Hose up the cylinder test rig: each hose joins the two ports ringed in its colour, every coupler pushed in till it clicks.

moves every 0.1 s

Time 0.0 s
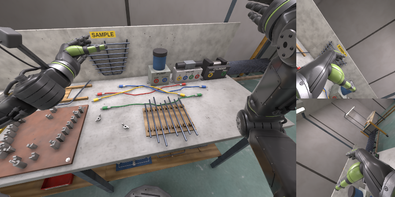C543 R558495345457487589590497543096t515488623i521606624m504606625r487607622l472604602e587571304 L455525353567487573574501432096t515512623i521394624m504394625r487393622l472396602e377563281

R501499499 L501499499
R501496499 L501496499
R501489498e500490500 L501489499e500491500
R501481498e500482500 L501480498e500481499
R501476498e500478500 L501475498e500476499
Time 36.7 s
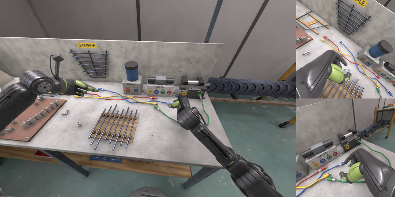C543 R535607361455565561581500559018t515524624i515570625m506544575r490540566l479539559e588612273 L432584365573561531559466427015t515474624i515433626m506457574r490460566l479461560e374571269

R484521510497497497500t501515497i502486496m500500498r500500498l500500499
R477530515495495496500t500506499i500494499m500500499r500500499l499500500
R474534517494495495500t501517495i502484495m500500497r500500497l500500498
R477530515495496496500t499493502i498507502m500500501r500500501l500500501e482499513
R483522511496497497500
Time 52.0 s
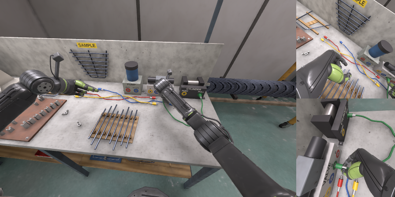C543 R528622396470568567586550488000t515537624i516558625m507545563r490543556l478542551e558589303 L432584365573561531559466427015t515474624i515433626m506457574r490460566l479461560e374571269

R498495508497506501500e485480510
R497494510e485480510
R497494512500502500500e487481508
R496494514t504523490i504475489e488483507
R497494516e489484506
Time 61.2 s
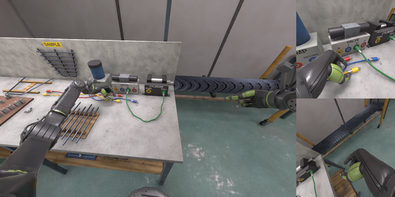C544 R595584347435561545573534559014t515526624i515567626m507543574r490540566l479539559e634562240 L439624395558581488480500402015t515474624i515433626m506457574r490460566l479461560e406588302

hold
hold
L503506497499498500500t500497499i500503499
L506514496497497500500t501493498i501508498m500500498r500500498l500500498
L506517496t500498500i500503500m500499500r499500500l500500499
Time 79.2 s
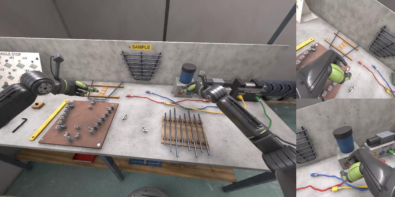C544 R556602387437564544557500582014t515526624i515567626m507543574r490540566l479539559e608589280 L432584365574560531559465427015t515474624i515432625m506457574r490459566l478461559e374568268

R501499499 B499541500
B500537500
B500532500
B499527500
B499523500
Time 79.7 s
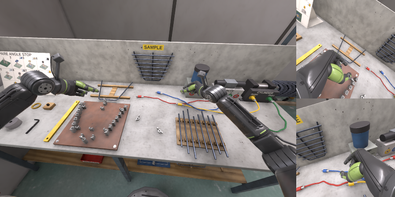C544 R557602387437564544557500582014t515526624i515567626m507543574r490540566l479539559e608589280 L432585365574560531559465427015t515474624i515432625m506457574r490459566l478461559e374568268

B500518500
B500512500
B500507500
hold
L502498499
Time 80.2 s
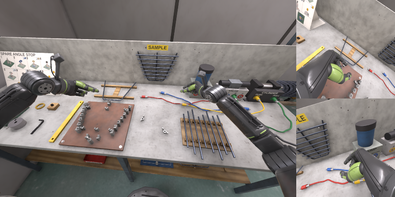C544 R557602387437564544557500582014t515526624i515567626m507543574r490540566l479539559e608589280 L432585365574560531559465427015t515474624i515432625m506457574r490459566l478461559e374568268

hold
hold
hold
hold
hold
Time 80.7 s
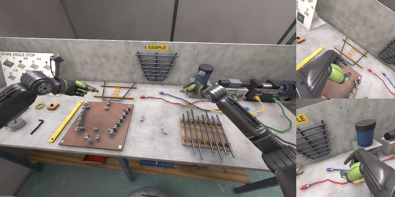C544 R556602387437564544557500582014t515526624i515567626m507543574r490540566l479539559e607589280 L432584365574560531559465427015t515474624i515432625m506457574r490459566l478461559e373568268

hold
R497503509
R493508518500499500500
R491510521
R493508519500499500500
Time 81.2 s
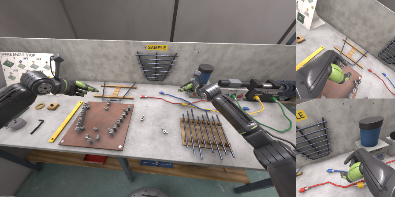C544 R553605394437564543556500583014t515526624i515567626m507543574r490540566l479539559e602590285 L432584365573560531559465427015t515474624i515432625m506457574r490459566l478461559e373568268

R496504511
hold
hold
hold
hold
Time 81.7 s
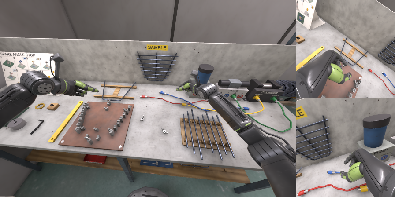C544 R552606397436564542555500583014t515526624i515567626m507543574r490540566l479539559e600590287 L432584365573560531559465427015t515474624i515432625m506457574r490459566l478461559e373568268

hold
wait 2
R495505504500498499500
R489513510499495497500
R483520515498493496500
R480524519497492495500
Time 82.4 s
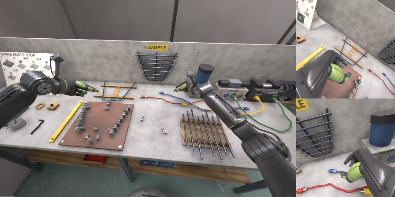C543 R548612401436567537550500587014t515526624i515567626m507543574r490540566l479539559e595589291 L432584365573560531559465427015t515474624i515432625m506457574r490459566l478461559e373568268

R478525520497492494500
R479523519498493495500
R484519514499494496500
R489514510499495497500
R495506505499498498500
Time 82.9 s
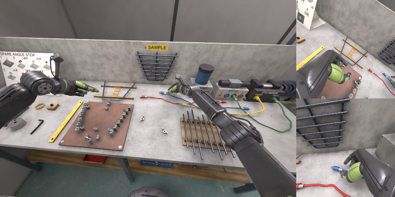C544 R538624410437574526538500592014t515526624i515567626m507543574r490540566l479539559e579585301 L432584365574560531559465427015t515474624i515432625m506457574r490459566l478461559e373568268

hold
hold
hold
R501499498
hold
hold
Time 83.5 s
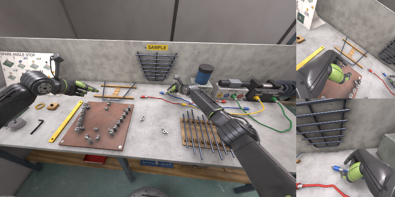C544 R538625410438574526538500592014t515526624i515567626m507543574r490540566l479539559e578585301 L432584365574560531559465427015t515474624i515432625m506457574r490459566l478461559e373568268

R496506501499501501500
R492513502497502501500t500504500i500494500
R491516502
R495514501t500504500i500493499
R498509500t500504500i501493499
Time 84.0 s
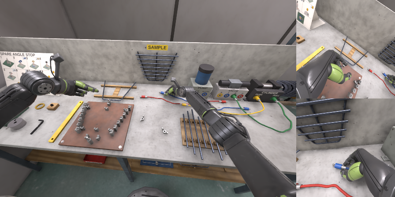C544 R534631412438574525540503592006t515530624i516560625m507543574r490540566l479539559e570584303 L432585365574560531559465427015t515474624i515432625m506457574r490459566l478461559e373568268

R499502499i501494500
R500502498499500500500t499504500
Rt499504500i500496500
Rt499501499i500498499
Rt500506498i501494498m500500499r500500499
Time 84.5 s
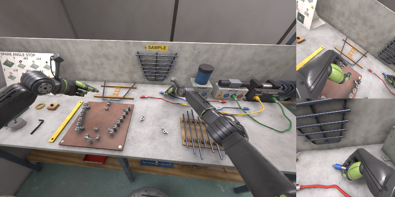C543 R534631413437574525540503592003t516532625i516556626m507543574r490540566l479539559e569584304 L432584365574560531559465427015t515474624i515432625m506457574r490459566l478461559e373568268

Rt501511496i502489496m500500497r500500497l500500497
Rt501514496i502488495l501500497
Rt500513496m500500497r500500497
Rm500500497r500500497l501501498
R500499497m500500497l500500498
